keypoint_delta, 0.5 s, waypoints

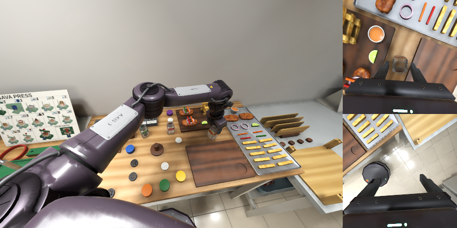R 578 351 32, 0 100 0, 94 0 -34, 110. L 254 532 421, 22 97 10, 40 0 -92, 58. Base. Head 20 44. Camera 620, 0 70 71, 100 0 0

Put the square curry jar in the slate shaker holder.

R500500500501501500501501500 L499527500501500499501500500 B500500500 E498500
